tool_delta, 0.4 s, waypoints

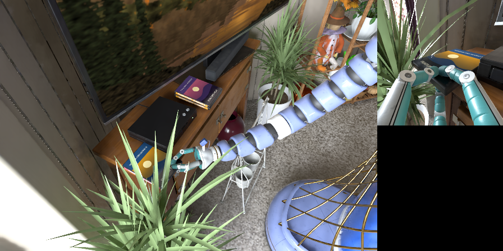R -109 797 538, -95 -5 -31, -29 50 81, 9, tips 0 -11 145, 7 1 146, -18 10 146. Camera 811, -5 73 68, 100 7 0

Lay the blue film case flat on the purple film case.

R515496506498495488491t500512493i482493488m519490490
